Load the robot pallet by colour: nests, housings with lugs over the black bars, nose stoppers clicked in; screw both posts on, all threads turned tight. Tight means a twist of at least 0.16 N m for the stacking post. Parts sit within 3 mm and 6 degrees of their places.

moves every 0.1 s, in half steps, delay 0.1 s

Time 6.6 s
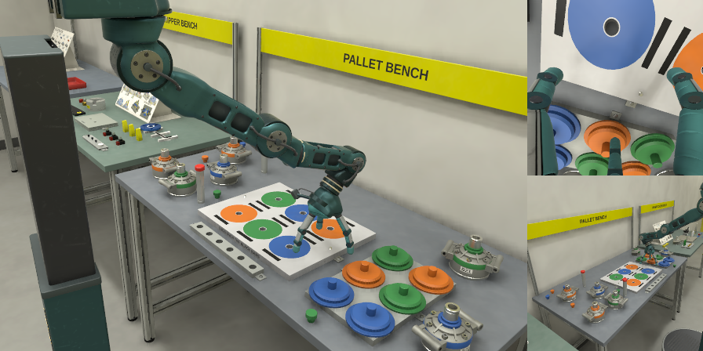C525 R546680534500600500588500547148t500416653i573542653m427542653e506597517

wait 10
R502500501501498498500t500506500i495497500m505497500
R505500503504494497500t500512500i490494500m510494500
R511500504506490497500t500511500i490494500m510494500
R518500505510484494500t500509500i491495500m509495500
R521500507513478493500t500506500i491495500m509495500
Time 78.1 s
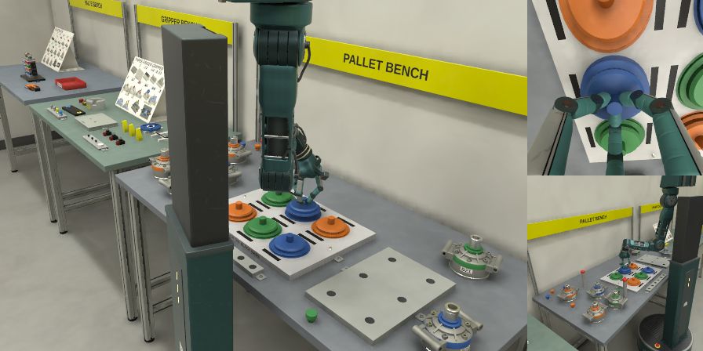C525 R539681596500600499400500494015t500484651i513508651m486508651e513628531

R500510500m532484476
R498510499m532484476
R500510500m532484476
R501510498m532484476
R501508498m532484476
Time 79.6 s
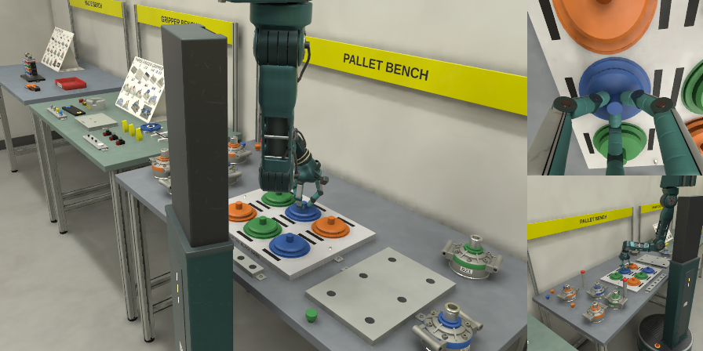C525 R539684596500600500400500494020t500482652i515509652m484509652e513629530

R500490500t500494500i506504500m495503500
R504468497t500488500i512507500m488507500
R514450492t500483500i515509500m485509500
R535450478500502500500t500486500i513508500
R556460465500504500500
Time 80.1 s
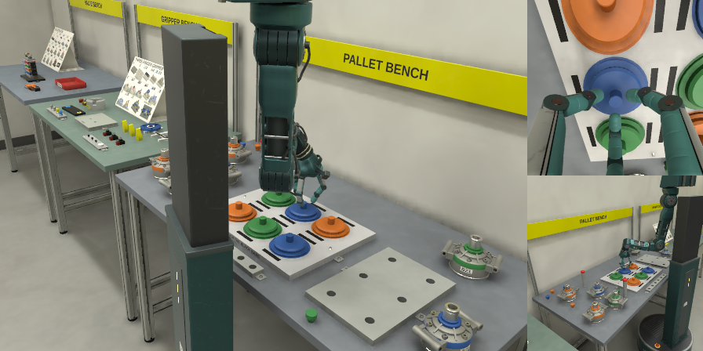C525 R541676595500600500400500494048t500467652i527516652m472516652e513629529

R575470453500506500500
R587476448500508500500
R591484443498508499500
R591488443499506497500
R591492443499506497500
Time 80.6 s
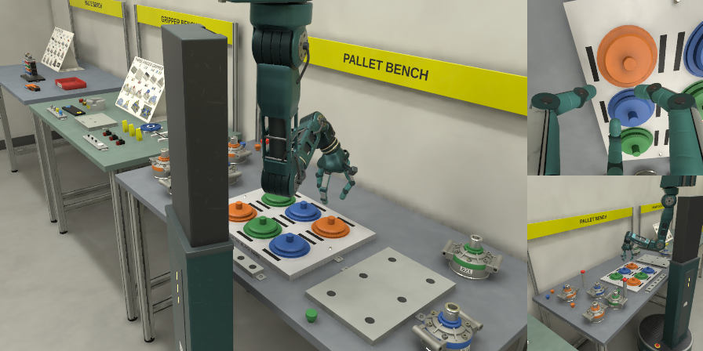C525 R560670583499600500400499500059t500462652i533519652m467519652e515629526

R591492443500508500500
R591492443500508500500
R591492443499508497500
R591490443499508497500
R591490443499506497500
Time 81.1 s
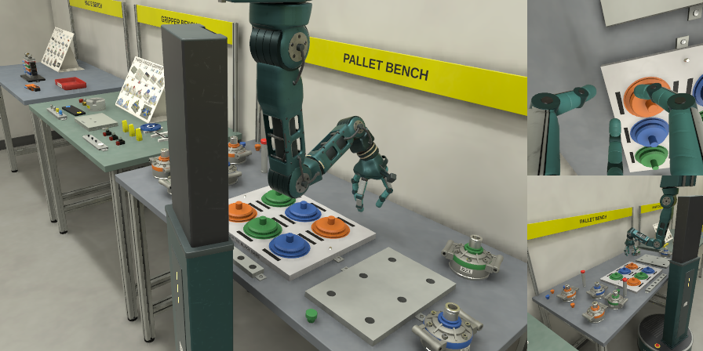C525 R585668568499600500400499507060t500462652i533519652m467519652e521628526

R591492443499506497500
R591492443498508499500
R591490443498508499500
R591490443501508498500
R591492443501506498500
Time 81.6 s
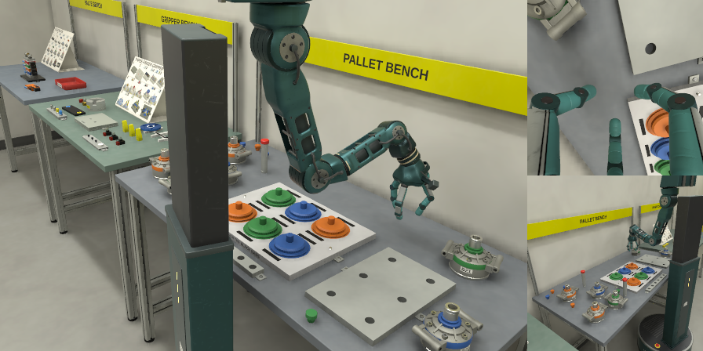C525 R610665552499600500401499514060t500462652i533519652m467519652e536625528

R591492443498506499500
R591492443498508499500
R589494444499508497500
R581496449499506497500
R573498456501506498500
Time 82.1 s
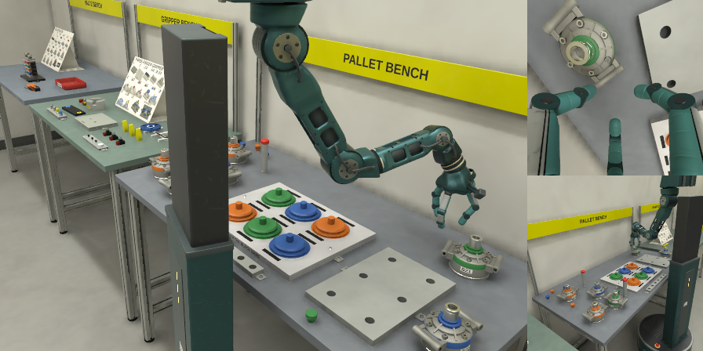C525 R637664535499600500402499521060t500462652i533519652m467519652e558615526

R558500466
R542504473499504497500
R526506482
R515506490
hold
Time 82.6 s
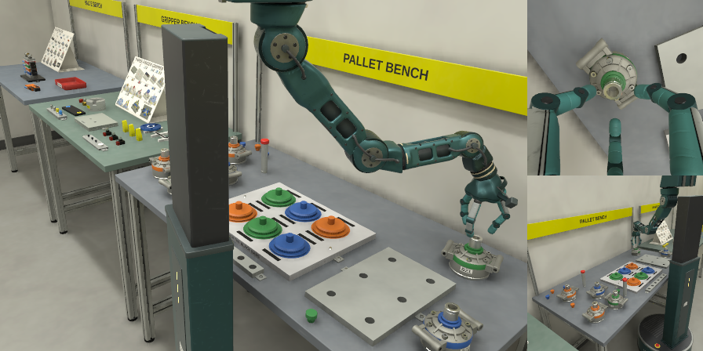C525 R650664527500600500403500524060t500462652i533519652m467519652e568608524

hold
hold
hold
R500510500t500502500i498499500m502499500
R500518500t500504500i496498500m504498500
R500528500
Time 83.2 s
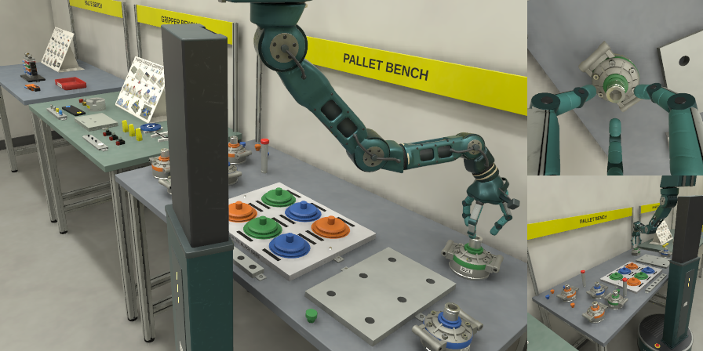C525 R650665527500600500403500524059t500462652i533519652m468519652e567608524

R500534500t500504500i496498500m504498500
R500532500t500504500i497498500m503498500
R500526500i497498500m503498500
R500518500t500504500i497498500m503498500
R500512500t500504501i497498501m503498501
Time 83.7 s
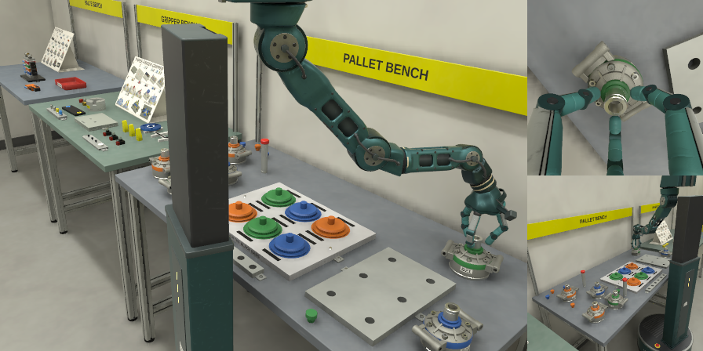C525 R650673527500600500403500524047t500469652i528516652m473516652e568607524

Ri497498501m503498501
Rt500504500i496498500m504498500
Rt500505500i495497500m505497500
Rt500506500i495497500m505497500
Rt500505500i495497500m505497500
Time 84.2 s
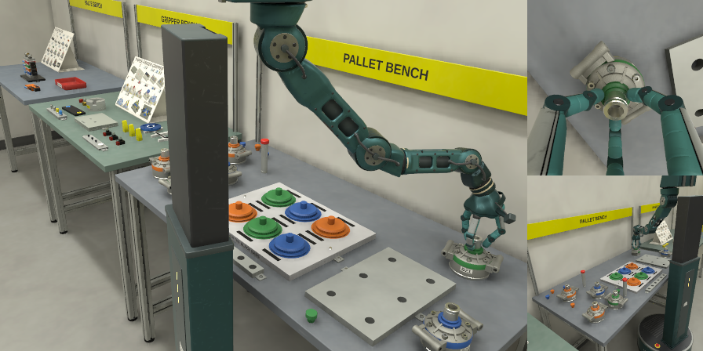C525 R650675527500600500403500524035t500474652i523513653m478513653e568607524

Rt500505500i495497500m505497500
Rt500502499i498499499m502499499
Rt500512494i485491492m515491492
Rt500523488i472484482m527484482
Rt500530483i464479473m535480473
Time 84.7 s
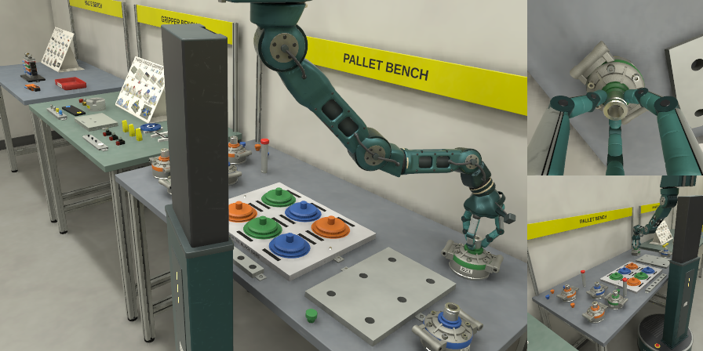C525 R650675527500600500403500524025t500479652i519511652m482510652e568607524

Rt500529483i465480474
R499490502
R499476502
R502456501500500500500
R497442501
R486434508500496500500
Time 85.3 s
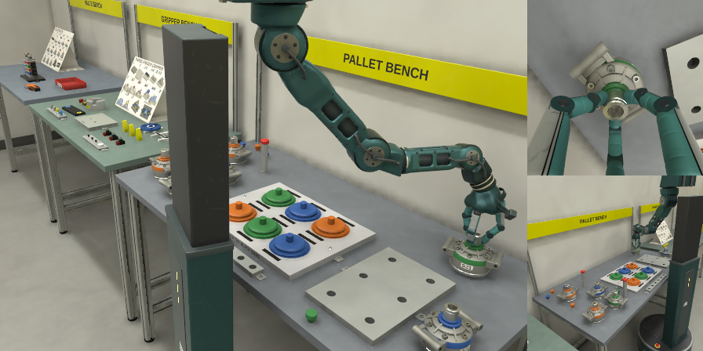C525 R650671527500600500403500524025t500480652i518511652m483510652e568608524

R470440520500492500500
R449448538500486500500
R429458552499480502500
R417468561499478502500
R411476565502476501500
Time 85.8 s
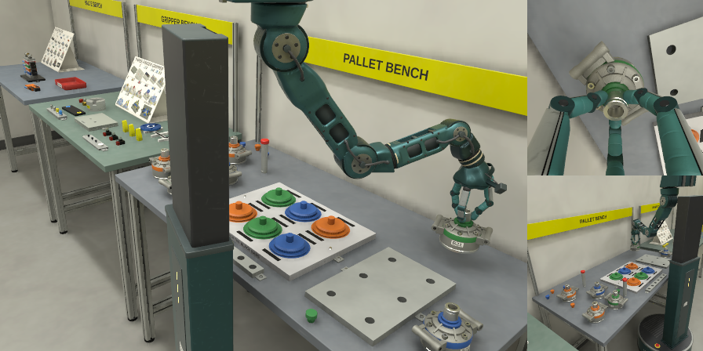C525 R640657535500600499401501514024t500480652i518511652m483510652e559614526

R408484565502474501500
R408490565499474502500
R410494566499474502500
R410496566501474503500
R408496565501476503500
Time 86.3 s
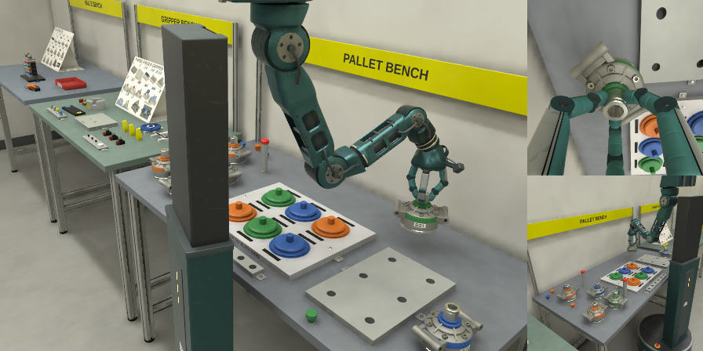C525 R616653552501600499400501491024t500480652i518511652m483510652e542623529

R408496565502476501500
R407496567502474501500
R408496565501474503500
R408496565501474503500
R410496566500474500500
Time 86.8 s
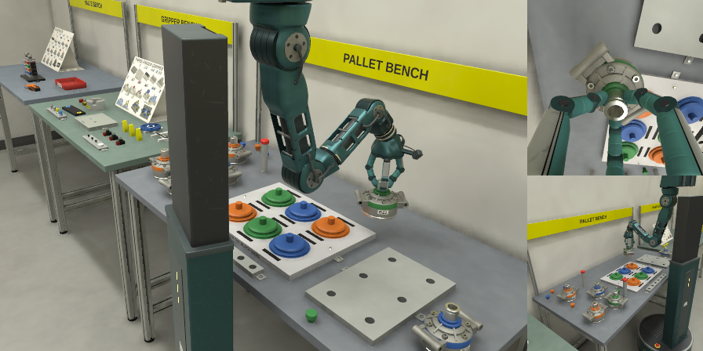C525 R591652570500600499405500468024t500480652i518511652m483510652e528627530

R410496566500474500500
R408496565501476503500
R410496566501476503500
R410494566502474501500
R410494566502474501500
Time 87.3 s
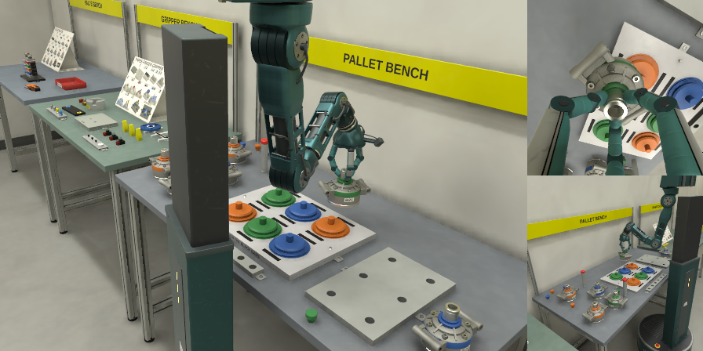C525 R566652588500600499416500446024t500480652i518511652m483510652e520628531

R408494565502476501500
R410494566501476503500
R410496566501474503500
R411496565502474501500
R412496563500476500500
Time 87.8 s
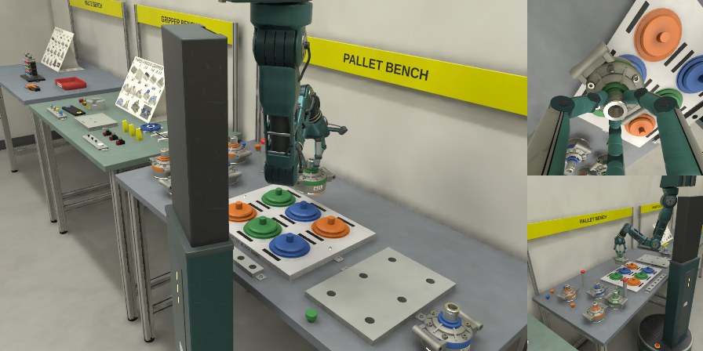C525 R542651606500600499431500428024t500480652i518511652m483510652e516627538

R419498558502478501500
R429506549501480503500
R448518535501486503500
R468528524502490501500
R485540510
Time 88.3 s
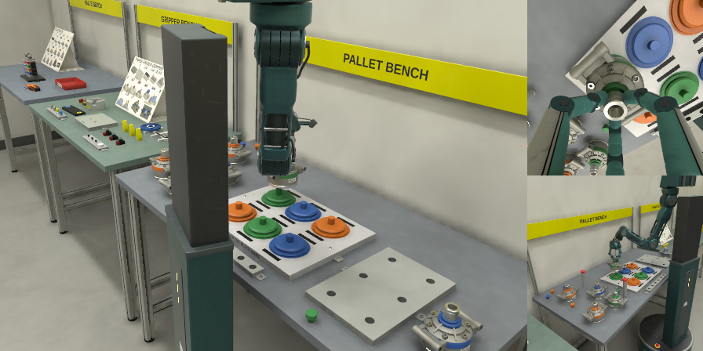C525 R521654621500600499447499415024t500480652i518511652m483510652e511624546

R496542500
R501534498i466479474m533480475
R501520498
hold
R501500498
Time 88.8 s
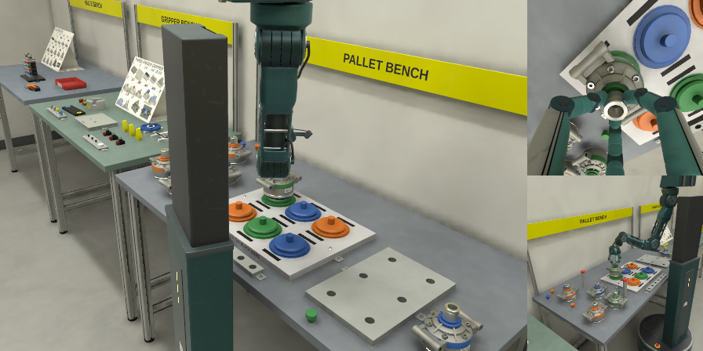C525 R519663622500600500448500415024t500480652i518511652m483510652e511625544

Ri467479474m533480475
hold
hold
R499496497499498497500
Ri467479474m533480475
R497498496499498497500i467479474m533480475
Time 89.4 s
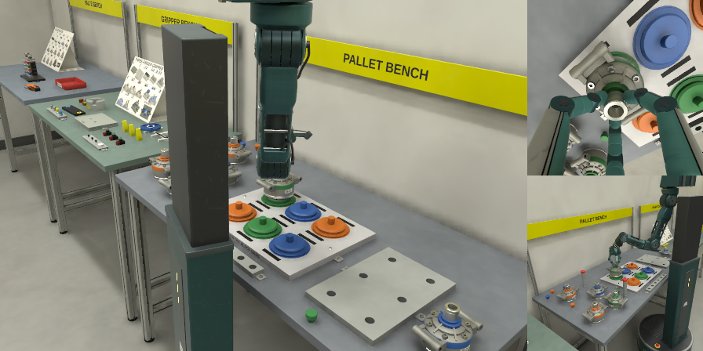C525 R519663621501600499449500414024t500480652i518511652m483510652e510625544

R500500496i467479474m533480475
Ri467479474m533480475
R501500498501500498500i467479474m533480475
R500502500i467479474m533480475
R498506499i467479474m533480475
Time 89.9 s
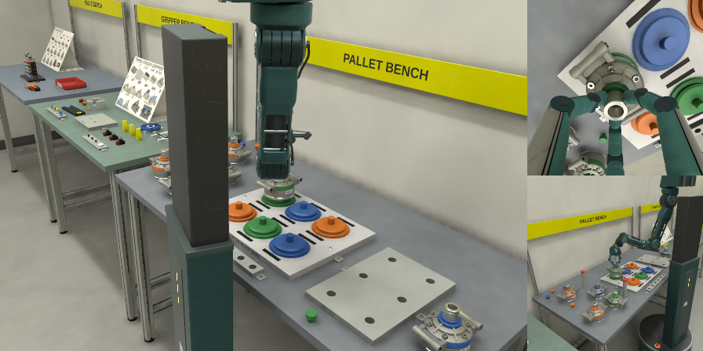C525 R520664621503600499449501414024t500480652i518511652m483510652e510626543

R498506499i467479474m533480475
R498508499i467479474m533480475
R500508500i467479474m533480475
R500508500i467479474m533480475
R500508500i467479474m533480475
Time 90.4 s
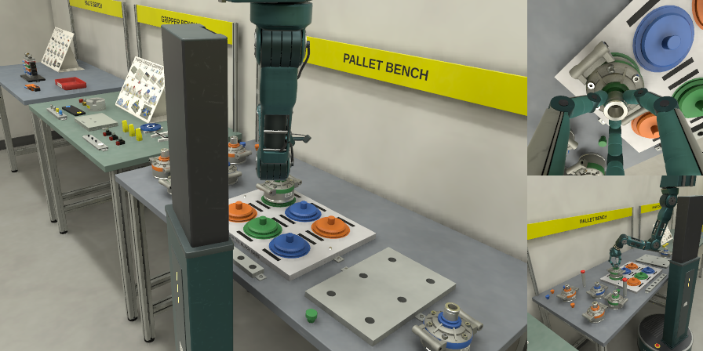C525 R519667621503600499449501414024t500480652i518511652m483510652e510626542

R501508498i467479474m532480475
R501506498i467479474m532480475
R501504498i467479474m532480475
Ri467479474m532480475
Ri467479474m532480475
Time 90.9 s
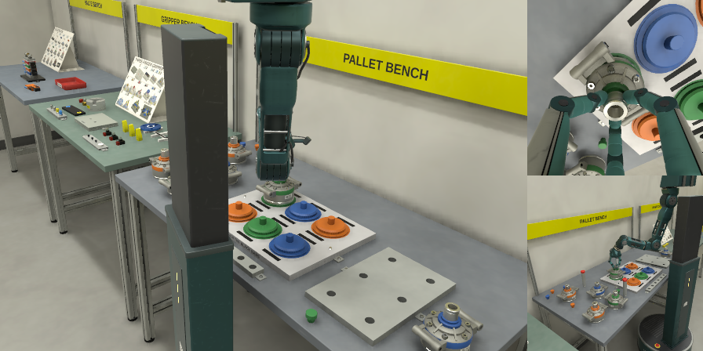C525 R519669621503600500449501414024t500480652i518511652m483510652e510626542

Ri467479474m532480475
R500506500t500522488i474483482m526484483
Rt500508497i490494496m509494496
R500502500t500499500i500500501m500500501
Rt500499500i501500500m499501500
Rt500498500i501501500m499501500
R501500498i501501499m499501499
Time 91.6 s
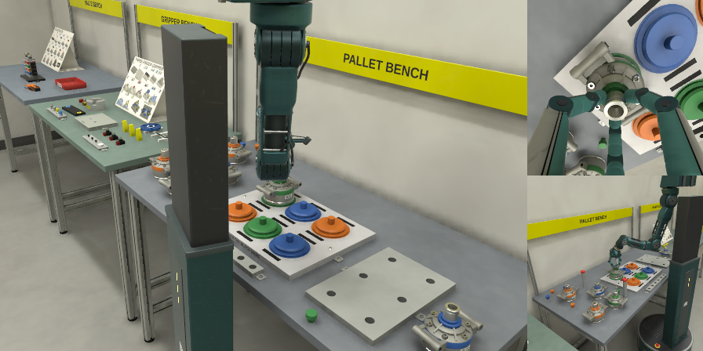C525 R519669621503600500449501414029t500477652i521512653m481511652e510626542

R499494497t500494499i504502499m495503499
R501474494500502500500t500489500i510506500m489507500
R507458488500508500500t500486500i512507500m486508500
R515460474500516500500m490506501
R523470458500524500500m495503500
